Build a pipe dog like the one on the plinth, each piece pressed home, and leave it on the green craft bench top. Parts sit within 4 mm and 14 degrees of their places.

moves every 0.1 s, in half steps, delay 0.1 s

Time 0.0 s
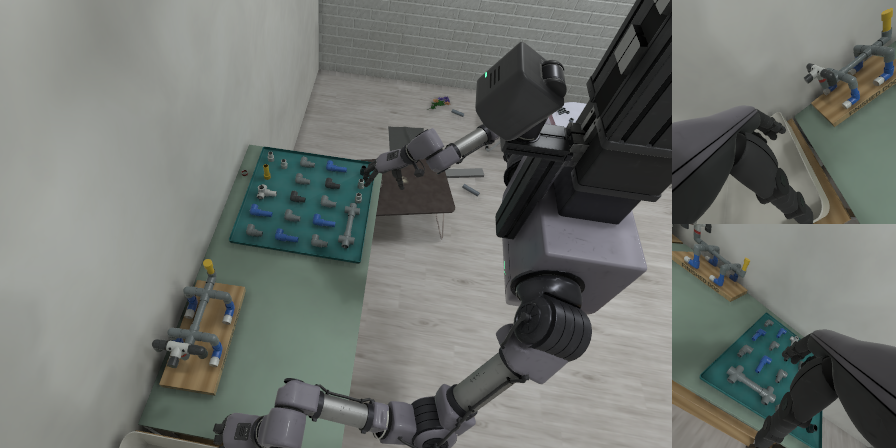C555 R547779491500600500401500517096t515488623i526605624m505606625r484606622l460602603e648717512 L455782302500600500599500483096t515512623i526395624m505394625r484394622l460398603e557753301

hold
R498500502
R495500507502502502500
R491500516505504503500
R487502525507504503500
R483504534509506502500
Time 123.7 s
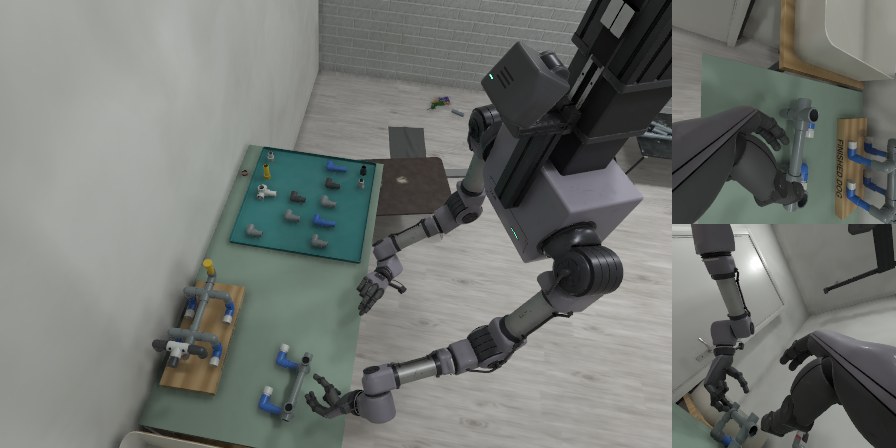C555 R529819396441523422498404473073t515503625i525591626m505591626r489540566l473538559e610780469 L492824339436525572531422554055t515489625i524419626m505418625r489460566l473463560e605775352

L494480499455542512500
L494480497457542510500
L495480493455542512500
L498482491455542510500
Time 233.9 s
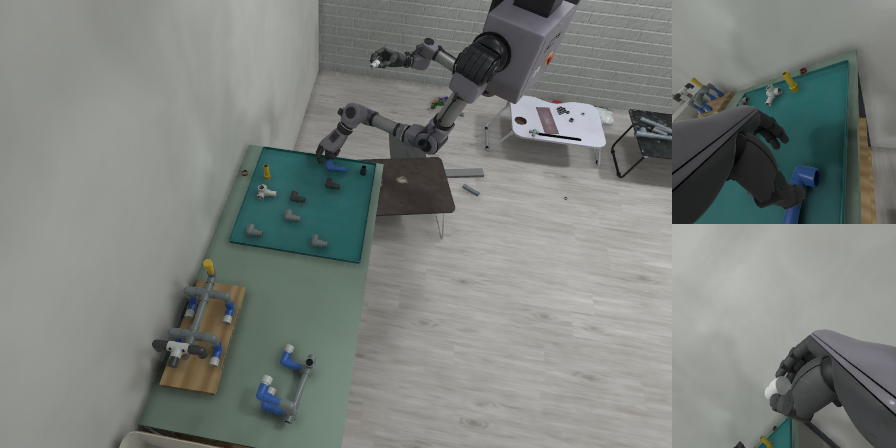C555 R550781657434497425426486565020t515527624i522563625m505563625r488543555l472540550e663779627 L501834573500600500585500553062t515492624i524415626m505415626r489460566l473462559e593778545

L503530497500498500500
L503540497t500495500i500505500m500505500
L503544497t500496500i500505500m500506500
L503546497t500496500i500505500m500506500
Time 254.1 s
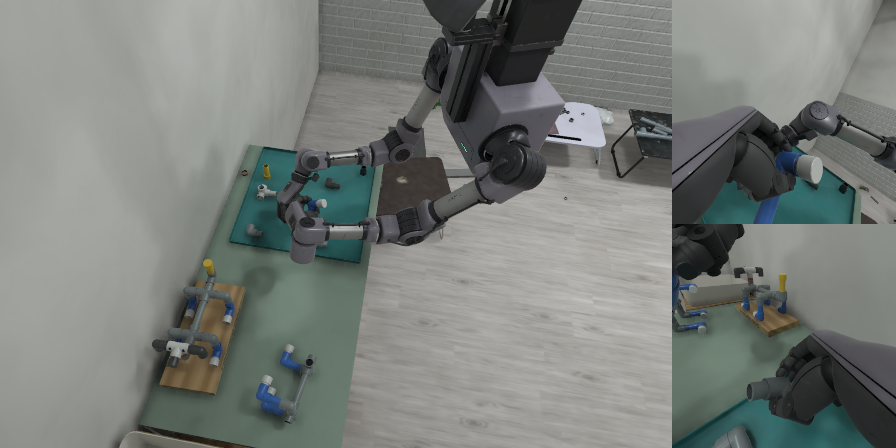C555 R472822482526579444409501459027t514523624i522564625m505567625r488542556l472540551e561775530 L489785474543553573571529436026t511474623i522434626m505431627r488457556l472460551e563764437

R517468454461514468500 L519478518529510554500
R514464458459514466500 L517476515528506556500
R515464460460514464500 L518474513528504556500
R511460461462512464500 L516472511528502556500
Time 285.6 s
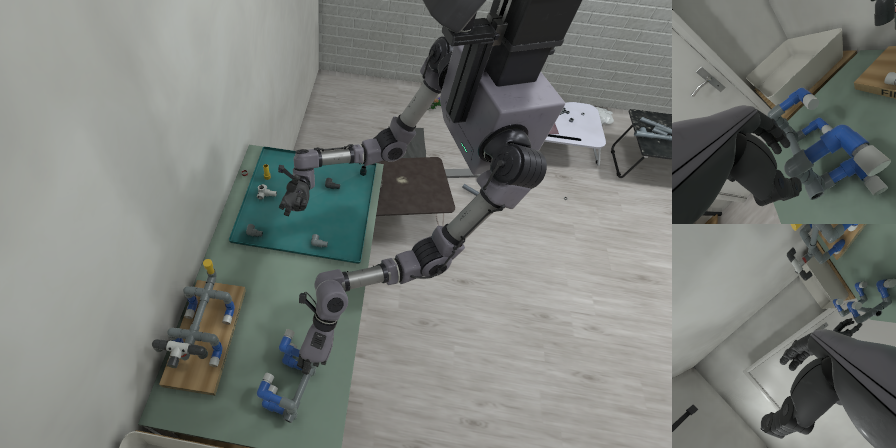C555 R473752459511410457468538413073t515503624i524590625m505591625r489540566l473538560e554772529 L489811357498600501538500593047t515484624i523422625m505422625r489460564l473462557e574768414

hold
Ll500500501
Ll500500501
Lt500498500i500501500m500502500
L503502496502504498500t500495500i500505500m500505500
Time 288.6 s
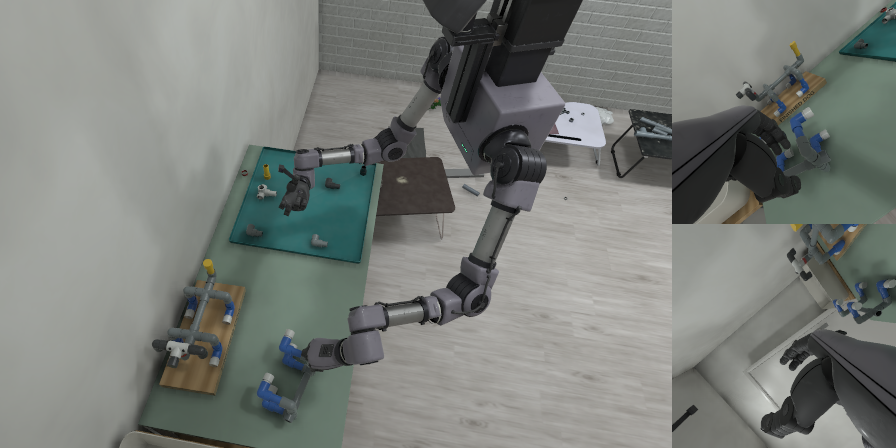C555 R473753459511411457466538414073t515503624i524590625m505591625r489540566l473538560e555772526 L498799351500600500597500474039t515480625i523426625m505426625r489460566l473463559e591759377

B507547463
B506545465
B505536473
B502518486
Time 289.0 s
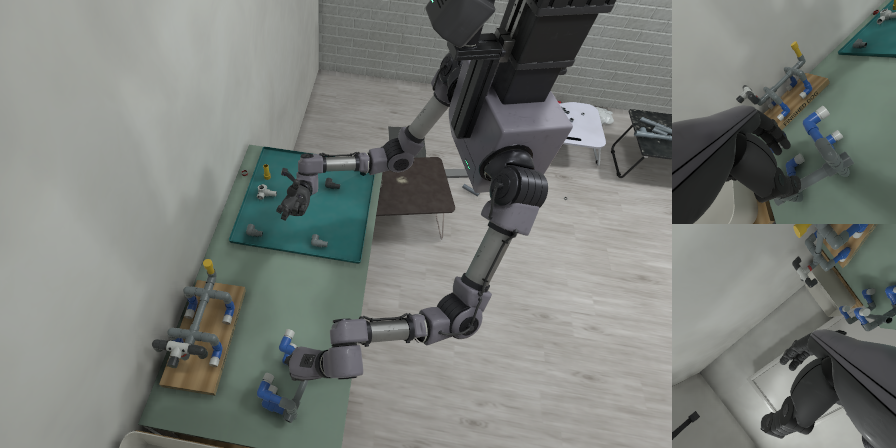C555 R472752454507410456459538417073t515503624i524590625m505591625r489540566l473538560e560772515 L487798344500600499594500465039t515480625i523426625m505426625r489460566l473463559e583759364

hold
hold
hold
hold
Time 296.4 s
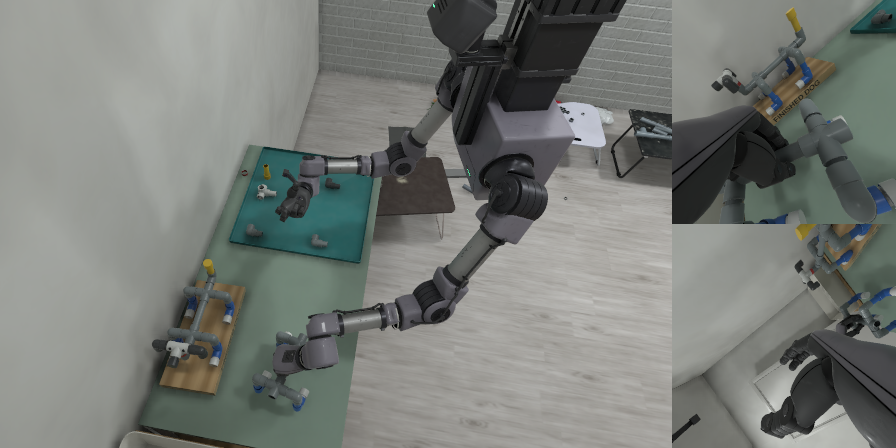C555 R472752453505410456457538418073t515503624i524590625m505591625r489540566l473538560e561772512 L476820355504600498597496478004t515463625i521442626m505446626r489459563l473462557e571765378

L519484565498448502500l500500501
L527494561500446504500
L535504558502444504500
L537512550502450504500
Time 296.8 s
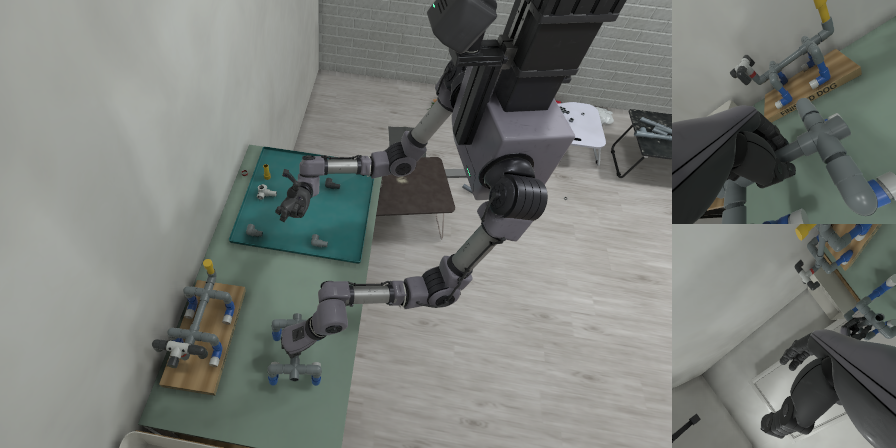C555 R472752453506410456457538418073t515503624i524590625m505591625r489540566l473538560e561772512 L480818369503600498599498516004t515463625i521442626m505446626r489459564l473462558e579774394

L536516544502456504500
L528516531502468504500
L519510521500480502500
L509504510500490500500
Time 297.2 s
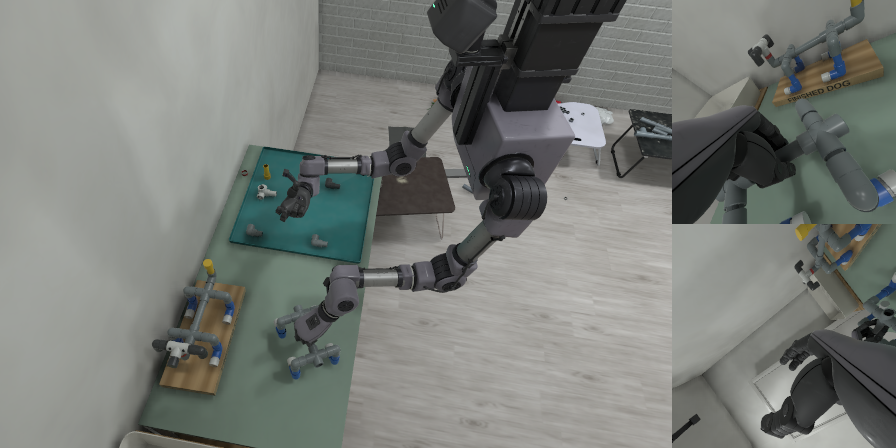C555 R472752454505410456457538418073t515503624i524590625m505591625r489540566l473538560e561772512 L487821378500600500590500544004t515463625i521441626m505446626r489459564l473462558e587778408

L502500502500496500500
hold
hold
hold
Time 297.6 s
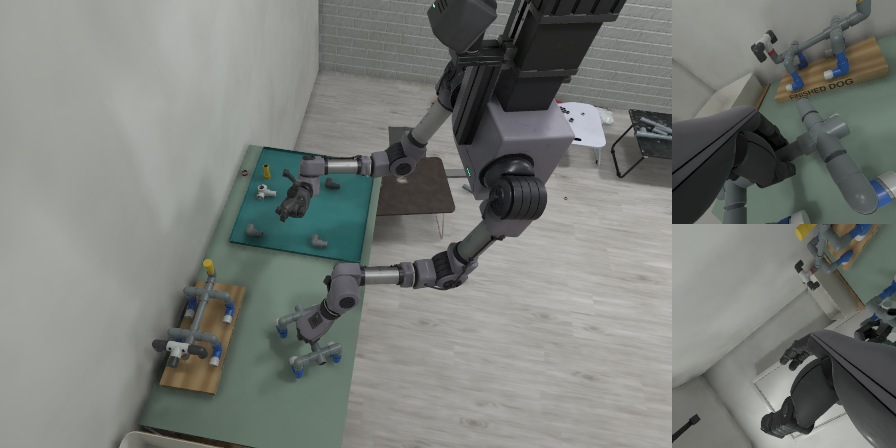C555 R472752453505410456457538418073t515503624i524590625m505591625r489540566l473538560e561772512 L488822379500600500588500547004t515463625i521441626m505446626r489459564l473462558e588778410

hold
hold
L498498500
hold
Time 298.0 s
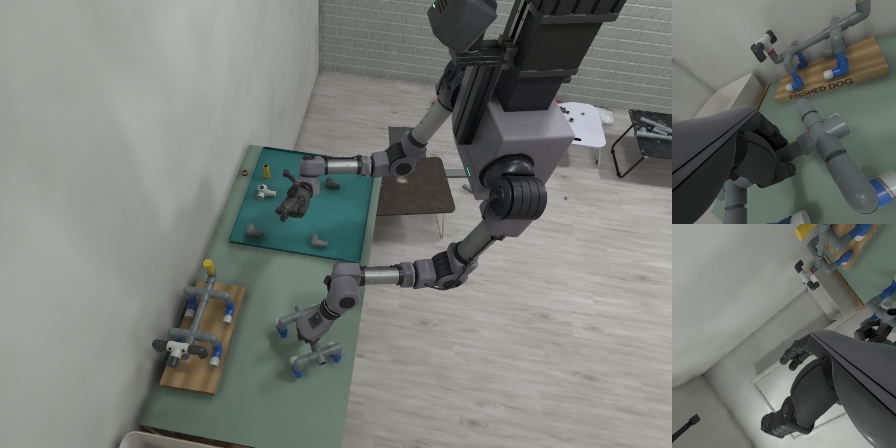C555 R472752453505410456457538418073t515503624i524590625m505591625r489540566l473538560e561772512 L488822379500600500588500547004t515463625i521441626m505446626r489459564l473462558e588778410

hold
hold
B500495495
B499483482
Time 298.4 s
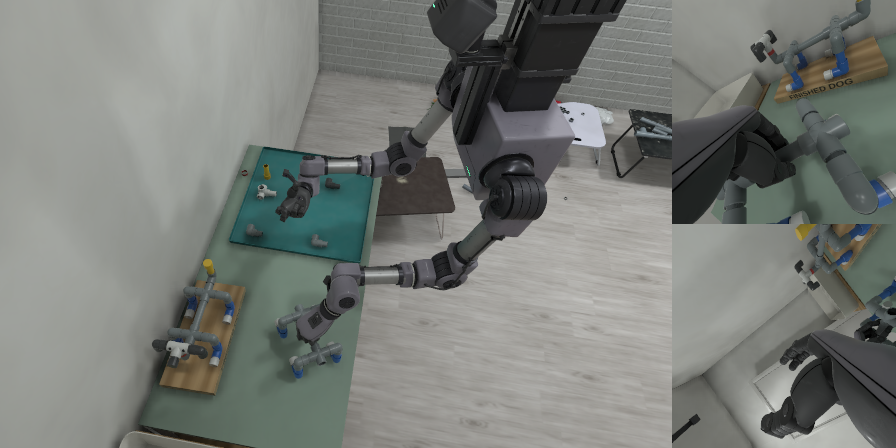C555 R472752454505410456457538418073t515503624i524590625m505591625r489540566l473538560e561772512 L488822379500600500589500547004t515463625i521441626m505446626r489459564l473462558e588778410

B498469467
B497461458
B497462460
B498474473
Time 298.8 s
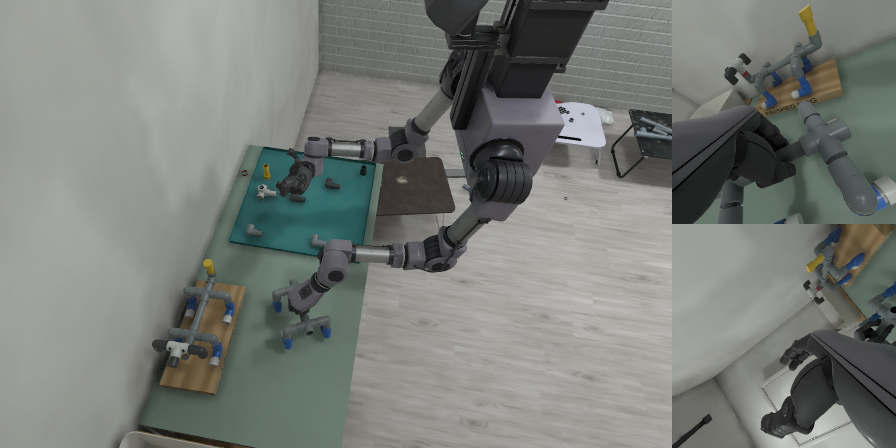C555 R471752481501411455449538423073t515503624i524590625m505591625r489540566l473538560e565772527 L480822406500600500593500538004t515463625i521441626m505446626r489459564l473462558e583778423

hold
hold
hold
hold
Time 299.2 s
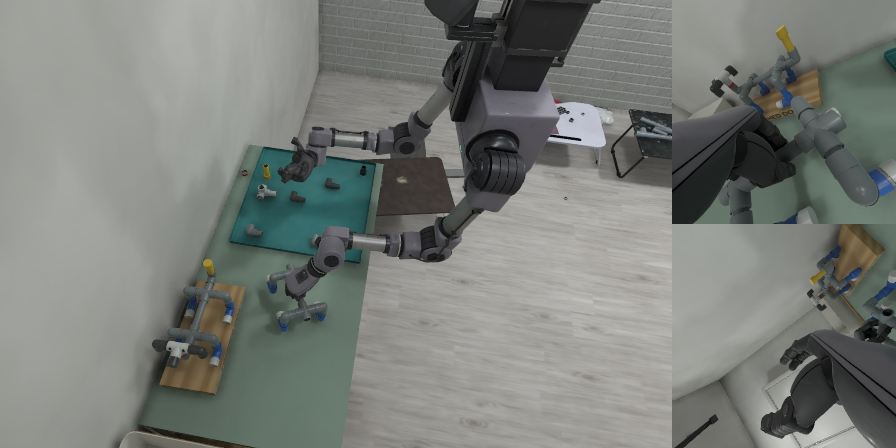C555 R471752489500410456446538424073t515503624i524590625m505591625r489540566l473538560e568772536 L478822413500600500594500535004t515463625i521441626m505446626r489459564l473462558e581778431

hold
hold
hold
L500500500
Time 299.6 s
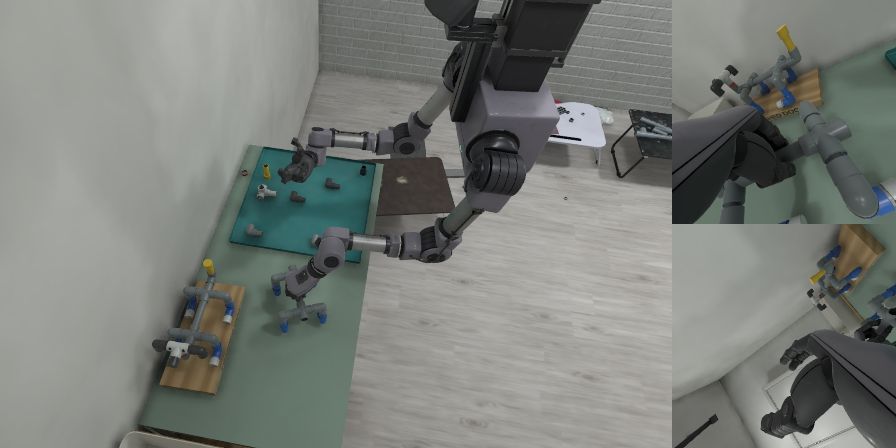C555 R471752489500410456446538425073t515503624i524590625m505591625r489540566l473538560e568772536 L478822413500600500594500535005t515463625i521441626m505446626r489459564l473462558e581778431

L500506500
L500512498
L498516498
L498518498
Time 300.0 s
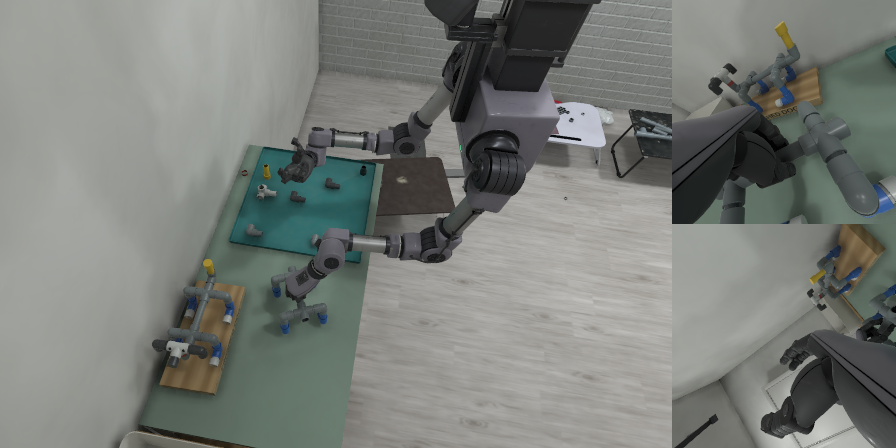C555 R471752490500410456446538425073t515503624i524590625m505591625r489540566l473538560e568772536 L478824413500600500594500535005t515463625i521441626m505446626r489459564l473462558e581778431

L498518498
L500518498
L500518498
L500512498
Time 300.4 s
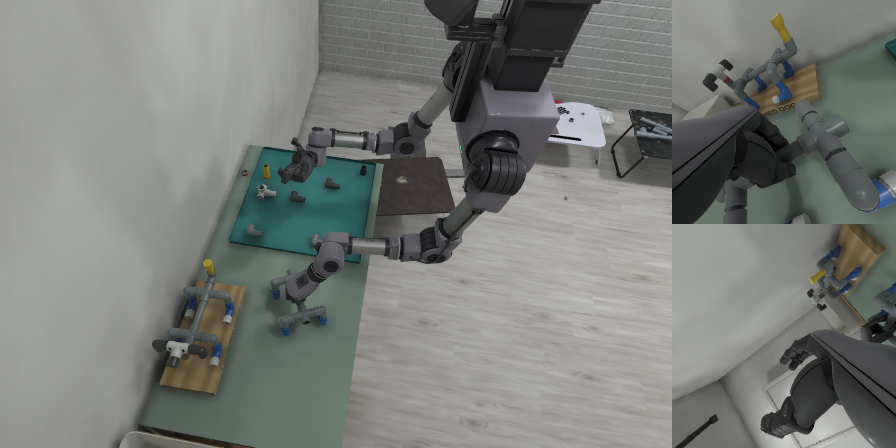C555 R471752490500410456446538425073t515503624i524590625m505591625r489540566l473538560e568772536 L478829413500600500594500535005t515463625i521441626m505446626r489459564l473462558e581778431

L500506498
L500502498
L500502500
hold
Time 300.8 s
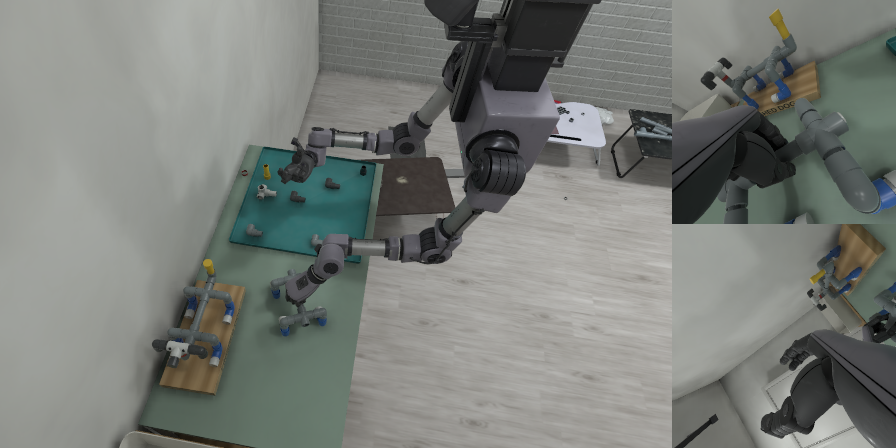C555 R471752490500410456446538425073t515503624i524590625m505591625r489540566l473538560e568772536 L478830413500600500594500535003t515463625i521442625m505446626r489459564l473462558e581778430

Li500501500
L500502500m500501500
Lt500499500m500501500
R500498500 Lt500501500i500499500m500499500
hold
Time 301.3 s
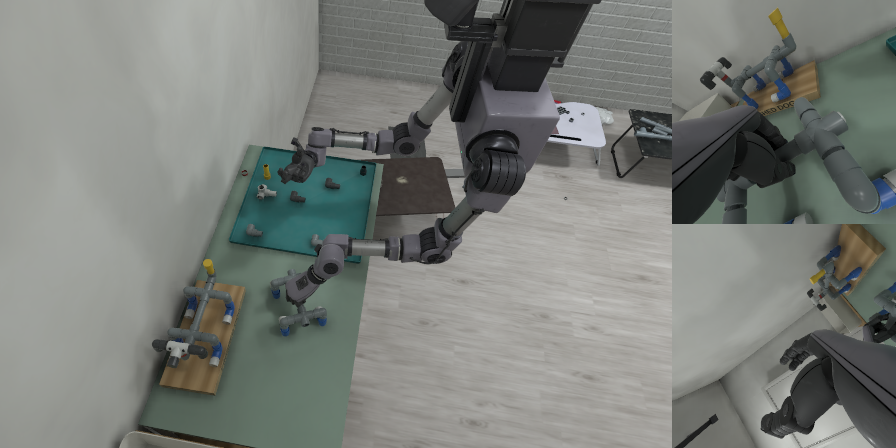C555 R471752490500410456446538425073t515503624i524590625m505591625r489540566l473538560e568772536 L478831413500600500594500535003t515462625i521442625m505447626r489459564l473462558e581778431

R500502500 Lt500502500i500498500m500498500
R500502500 Lt500502500i500498500m500498500
Lt500504500i500495500m500493500r500500501l500500501
Lt500507500i501493500m500490500
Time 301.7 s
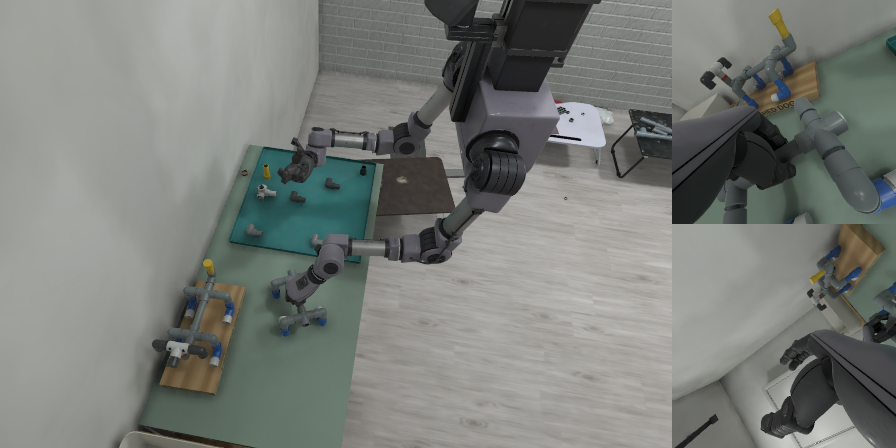C555 R471753490500410456446538424073t515503624i524590625m505591625r489540566l473538560e568772536 L478831413500600500594500535007t515464625i522440625m505445626r489459564l473462558e581778431

Lt500509500i501490500m500488500r500500502
Lt500511500i501489500m500489500
Lt500511500i501489500m500489500l500501501
L500498500t500512500i501489500m500489500
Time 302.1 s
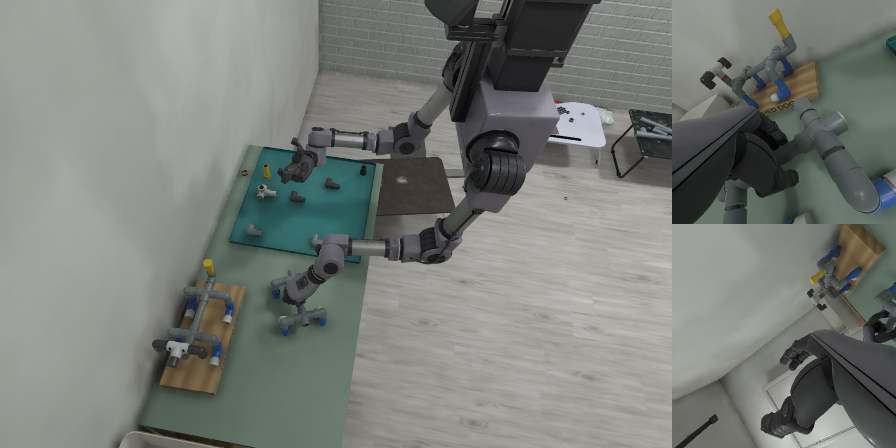C555 R471752490500410456446538425073t515503624i524590625m505591625r489540566l473538560e568772536 L478831413500600500594500535030t515475625i523429625m505431626r489459566l473462559e581778431

L500494500t500512500i501489500m500489500
L500482500i501493500m500492500
L500468500i500497500
L506452496500494500500i500501500
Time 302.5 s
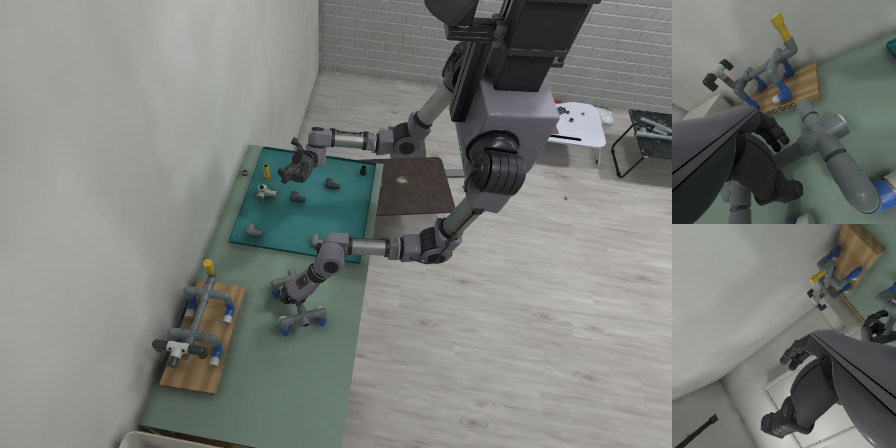C555 R471752490500410456446538425073t515503624i524590625m505591625r489540566l473538560e568772536 L478827413500600500594500535055t515488625i524417625m505419626r489459566l473463560e581778431

L515440491500488498500i500501500
L535436483502478498500
L552436476504466498500
L572454466504454498500
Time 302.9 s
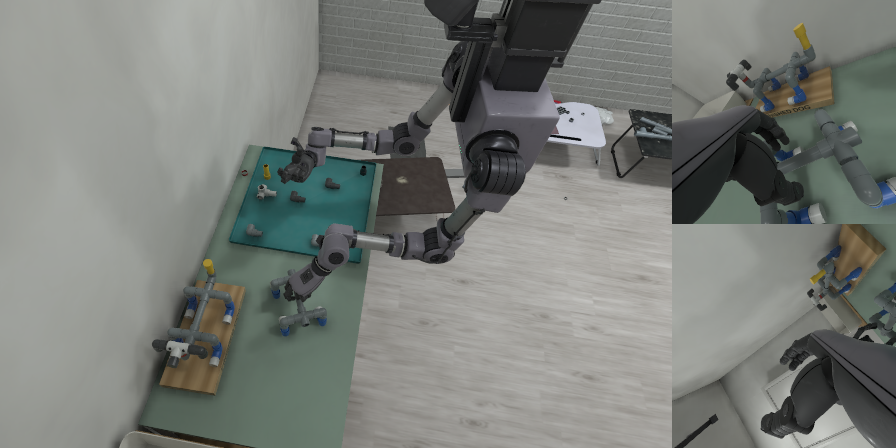C555 R471752490500410456446538425073t515503624i524590625m505591625r489540566l473538560e567772536 L483815410500600501589499546055t515488625i524418625m505418626r489459566l473463560e583778431

L583480461504444498500
L587514461504442498500
L585542461502444498500
L585570463498448498500
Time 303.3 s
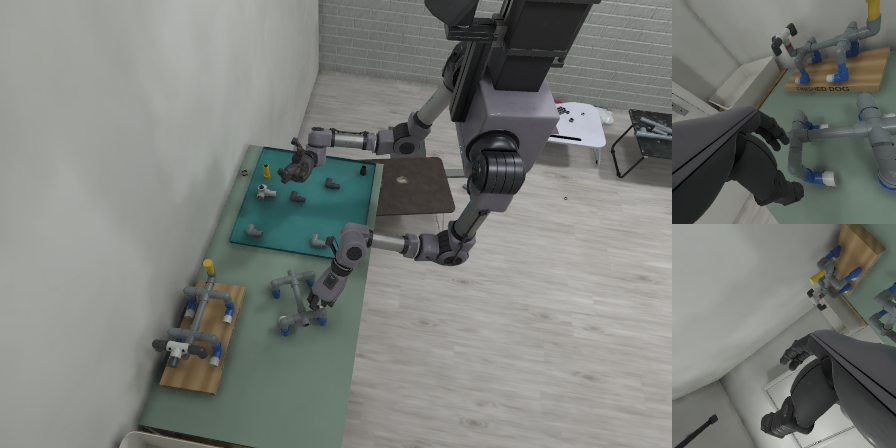C555 R471752490500410455446538425073t515503624i524590625m505591625r489540566l473538560e567772536 L502814401500600504560496580055t515488625i524418625m505418626r489459566l473463560e597780429

L584584467496454498500
L574576474496464498500
L559560479494472498500
L541542485496480498500
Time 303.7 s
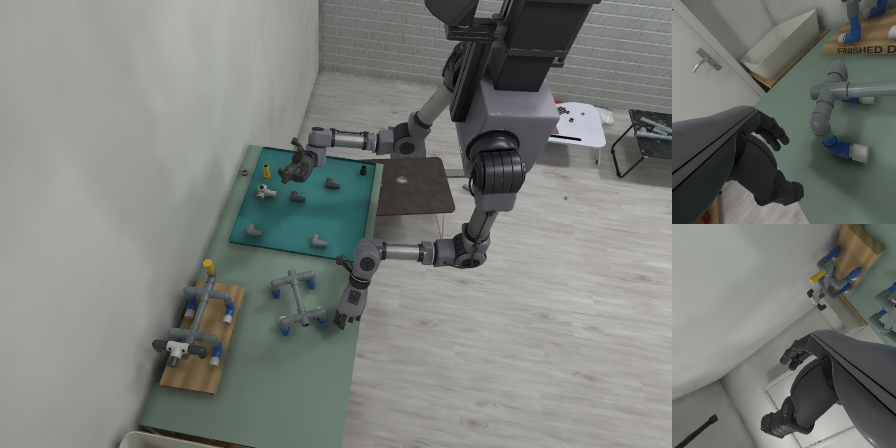C555 R471752490500410455446538425073t515503624i524590625m505591625r489540566l473538560e567772536 L517829396500600502537498593055t515488625i524418625m505418626r489459566l473463560e607780428

L527526492498488500500
L512510497
L504504500498498500500
hold
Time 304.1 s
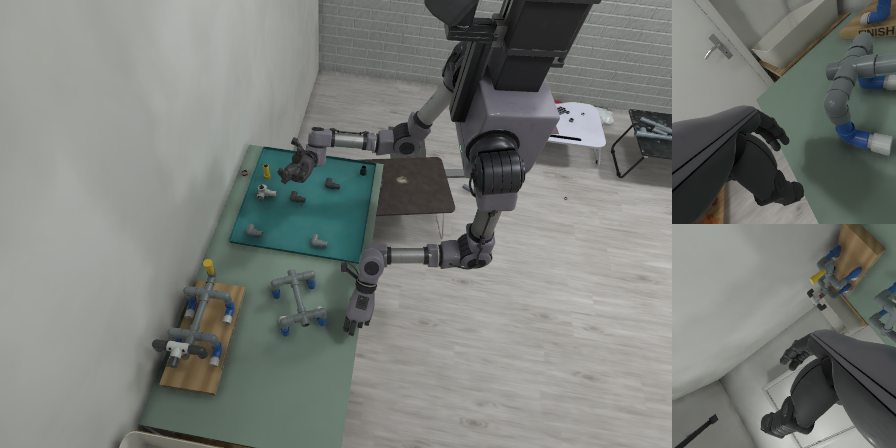C555 R471752490500410456446538425073t515503624i524590625m505591625r489540566l473538560e568772536 L522834394500600500529500596055t515488625i524418625m505418626r489459566l473463560e611780428

hold
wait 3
R500500498
hold
hold
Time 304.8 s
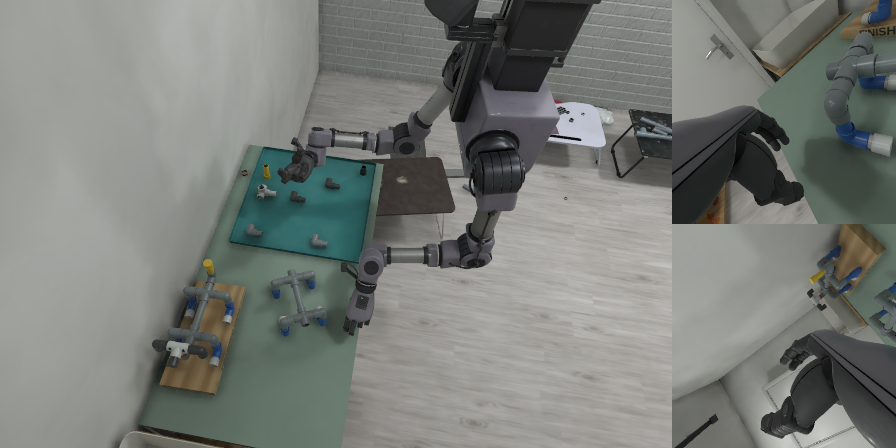C555 R471752489500410456446538424073t515503624i524590625m505591625r489540566l473538560e568772536 L522834394500600500529501596055t515488625i524418625m505418626r489459566l473463560e611780428

hold
B501498501
B503492502
B506482503
B510472505
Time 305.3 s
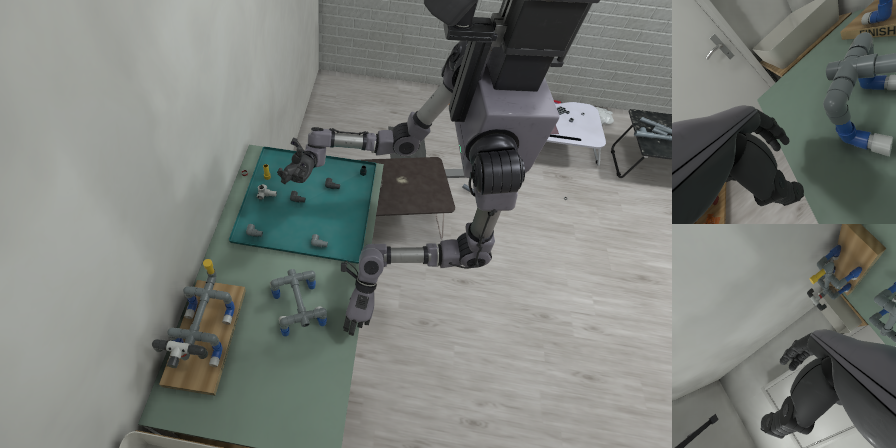C555 R471753490500410456447538424073t515503624i524590625m505591625r489540566l473538560e567772537 L522833394500600499529501596055t515488625i524418625m505418626r489459566l473463560e610780430

B513463507
B516456509
B518450510
B520443512
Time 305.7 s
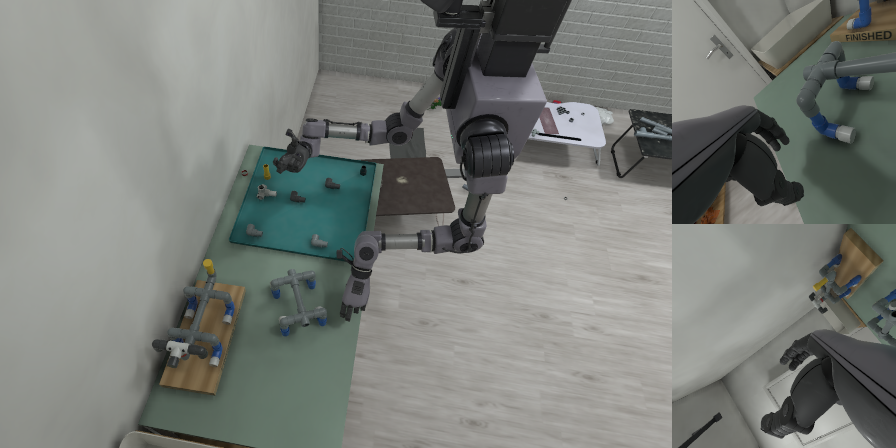C555 R465753504501410456448538423073t515503624i524590625m505591625r489540566l473538560e559772557 L518833410500600500527500596055t515488625i524418625m505418626r489459566l473463560e605780450

B521440512
B523437513
B524436513
B523436513
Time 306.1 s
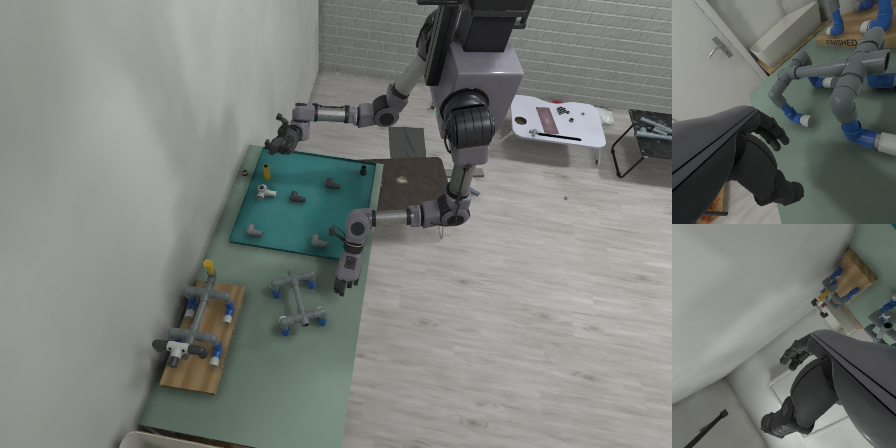C555 R457753523502410456451538421073t515503624i524590625m505591625r489540566l473538560e550772575 L513834431500600500524500597055t515488625i524418625m505418626r489459566l473463560e599780470

B523437513
B522439512
B520444511
B518448510
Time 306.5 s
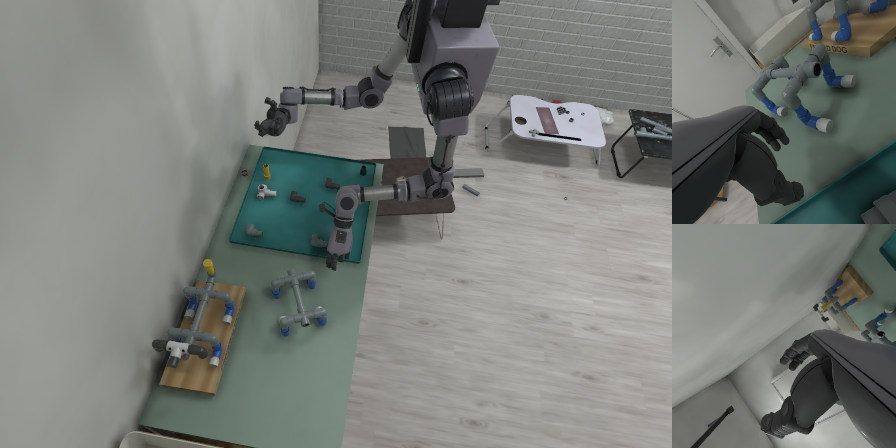C555 R445752547504410456454538419073t515503624i524590625m505591625r489540566l473538560e534772606 L505834457500600500520500598055t515488625i524418625m505418626r489459566l473463560e589780503

B516456509
B513464508
B509473506
B506481504
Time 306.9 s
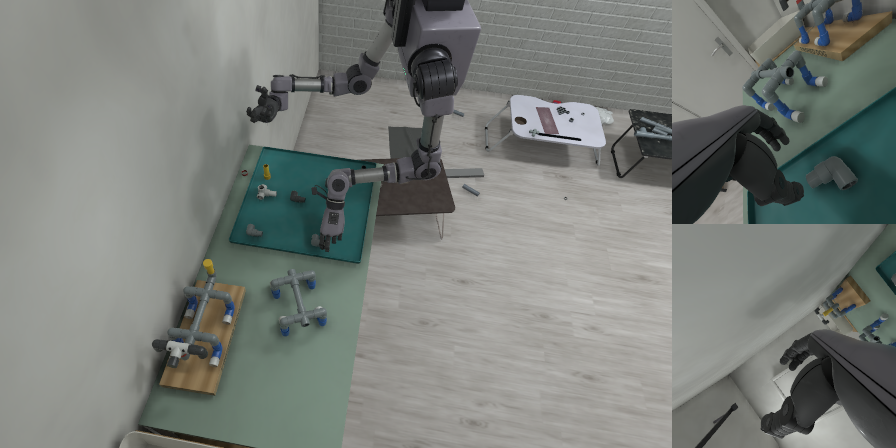C555 R438752560505411456456538418073t515503624i524590625m505591625r489540566l473538560e528772618 L500834472500600500517500599055t515488625i524418625m505418626r489459566l473463560e584780516

B503491501
hold
hold
hold
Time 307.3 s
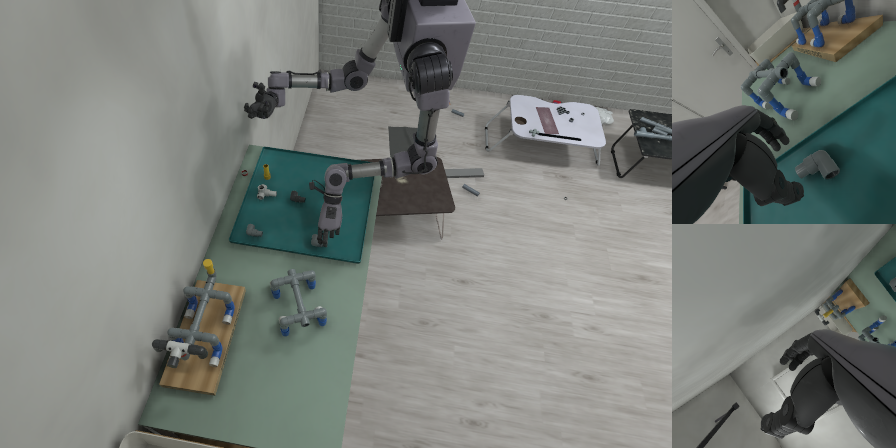C555 R436752564506410456457538418073t515503624i524590625m505591625r489540566l473538560e525772622 L498834476500600499517501599055t515488625i524418625m505418626r489459566l473463560e582780521

hold
hold
hold
Rt500505501i500498500m500498500 L500508500t500498500i500502500m500503500
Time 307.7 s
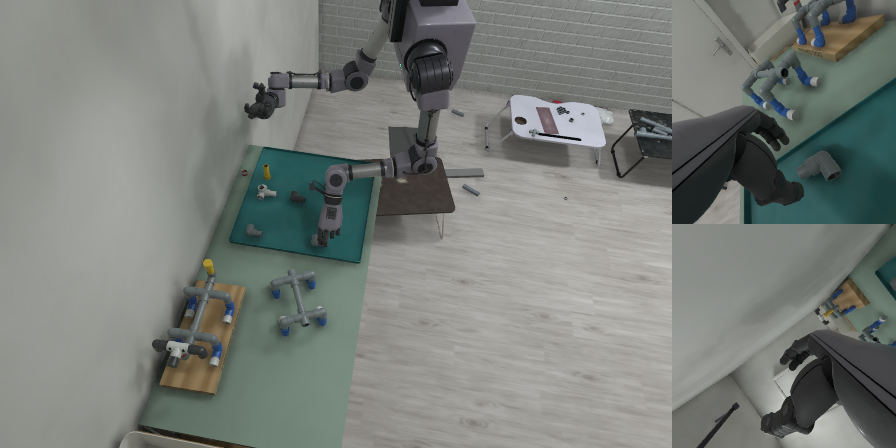C555 R436752563505410456457538418073t515503624i524590625m505591625r489540566l473538560e525772622 L499834475500600499517501599055t515488625i524418625m505418626r489459566l473463560e582780521

Rt500507501i500495500m500495500 L498518498t500496500i500505500m500505500
L498532498t500495500m500505500
Rt500504500i500495500m500495500 L498542498t500496500i500505500m500506500
Ri500496500m500495500 L498546498t500496500i500505500m500506500
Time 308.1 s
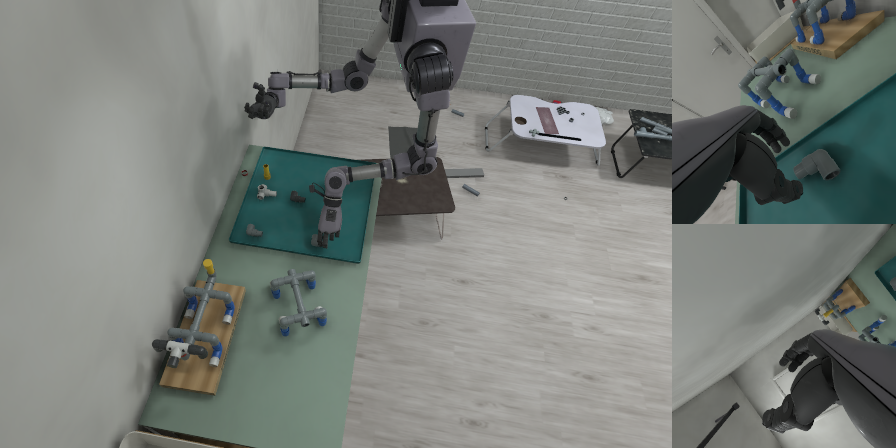C555 R436752563505410456457538418062t515509625i524586625m505587625r489540566l473538560e525772622 L498839475500600499516500599047t515485625i523422625m505423626r489459566l473463560e581780521

Rt500502500 L498544498502500500500t500496500i500505500m500506500
Rt500502500m500498500l500500499 L500532500t500495500i500505500m500506500
Rt500509499i500495499m500496499r500501498l500500498 L502518500t500495500i500505500m500506500
Rt500501500i500499500m500499500r500500501l500499500 L502508500t500495500i500505500m500506500
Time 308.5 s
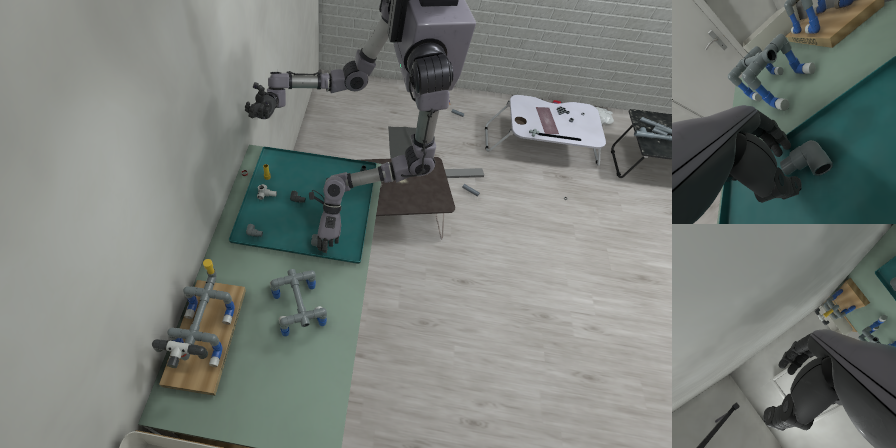C555 R436752564505410456457538418057t515511625i524583625m505583625r489540566l473538560e525772622 L498846475500600500517500599037t515481625i523428625m505429626r489459566l473463560e580780520

Rr500500501l500500501 Lt500495500i500505500m500506500
Rl500500501 Lt500494500i500505500m500506500
Lt500494500i499505500m500506500
R502500498504502506500 Lt500494500i499505500m500506500
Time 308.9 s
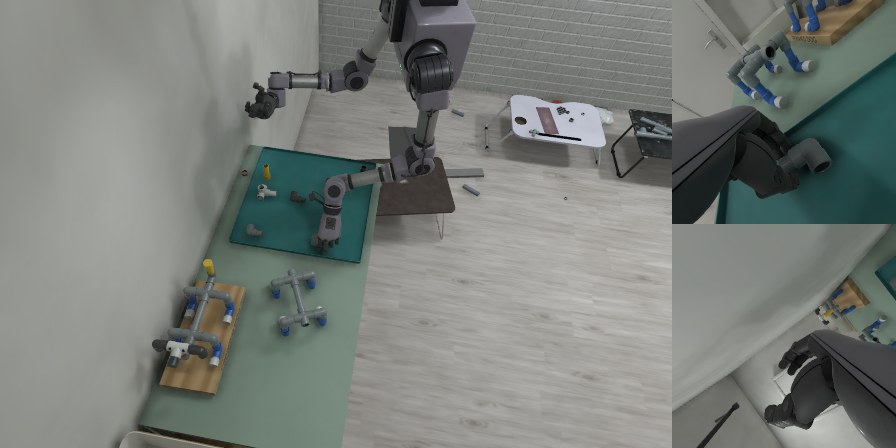C555 R436752564505410456457538418054t515513625i524581625m505581625r489540566l473538560e525772622 L498847475500600500517500599024t515475625i522434625m505437626r489459566l473463560e580780520

R506498496509504516500 Lt500494500i499506500m500506500
R512498495517508529500 Lt500495498i500502499m500502498
R514500493520510539500 L500498500t501487496i500505498m500505497r500500498l500500498
R516502493524512547500 L500488500t502479493i499508497m500508495r500500497l500500497
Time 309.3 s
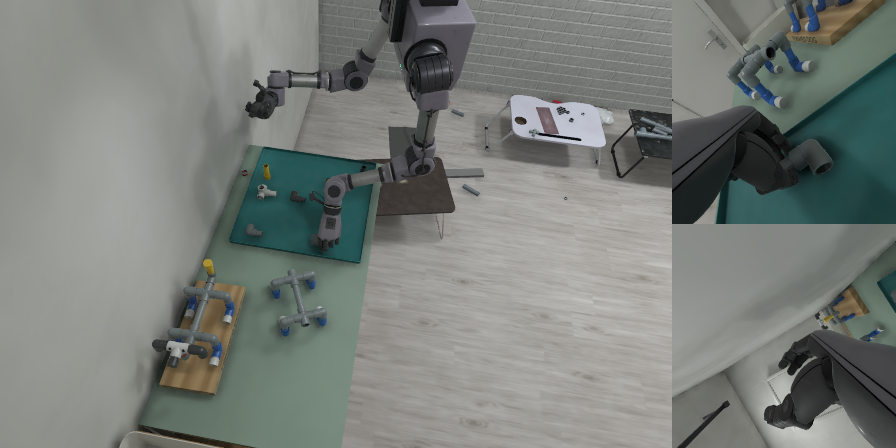C555 R438752563514415450450537422054t515512625i524582625m505581625r489540566l473538560e525772622 L498847475500600500517500599018t515473625i522437626m505441626r489459566l473463560e580780520

R518502491527514553500 L498470500t502479493i499510497m500510496
R518506493529514558500 L496448502m500511495r500500497l500500497
R518510495527510557500 L494436508504502498500t502486496m500509497r500500497
R514512497527508557500 L481442521514506497500t503491498i499511497m500498502l500500498
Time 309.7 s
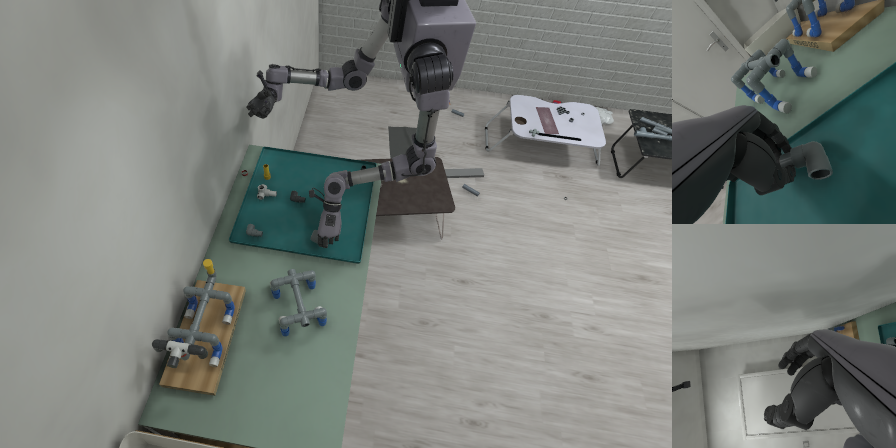C555 R443755560541441431428526436054t515512625i524582625m505581625r489540566l473538560e523771623 L498839475500600501517499599008t514465623i522436626m505448622r489459562l473463556e581780520

R512514497527508557500 L464460538524510495500t503489497i499513496m500498502r500500497l500500498
R510516501525508557500 L445482563536516494500t503487496m500498501l500499498
R510518503525506559500 L428498584546524494500t503485495i499515495m500502499r500499497l500499498
R506518506525504559500 L419498596550530497500t503484495r500499497l500499498
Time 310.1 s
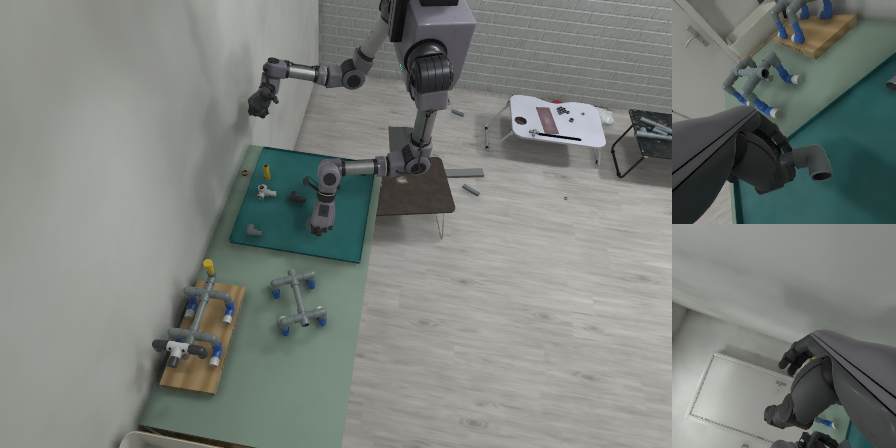C555 R447759559554476420418503443054t515512625i524582625m505581625r489540566l473538560e522771623 L489832487504598522526478594009t514466623i522436626m505447623r488459559l473462554e570780522

R506520508527502559500 L415490604552534501500t503483494i499516494l500499498
R501520510527500559500 L417478606550538503500r500499498
R499522514527500559500 L423468606548540504500m500501500l500499499
R497522516525498557500 L429454603546540508500
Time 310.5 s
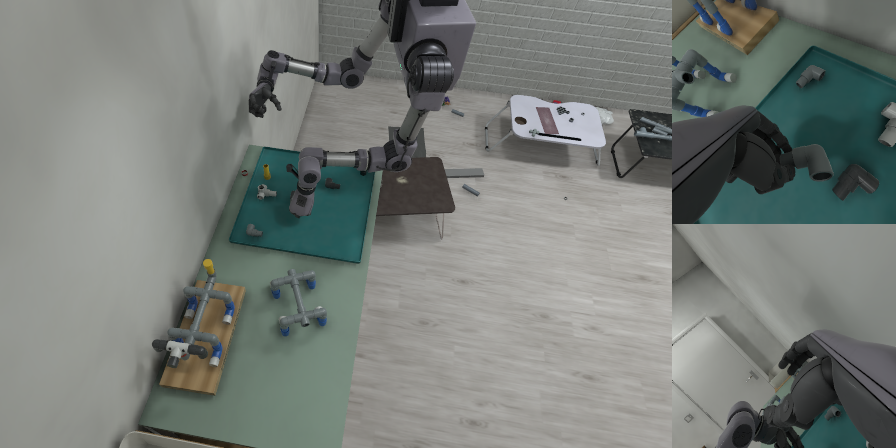C555 R447765561555512418420481443054t515512625i524582625m505581625r489540566l473538560e521770624 L474830507513586550545450574008t514465623i522437626m505448623r488458556l473461552e558779524

R497524520525496557500 L433444603545542512500
R493520522527494559500 L435434601543544514500
R489520523527494557500 L439426599541544516500
R491522520524492549500 L447418593539544518500
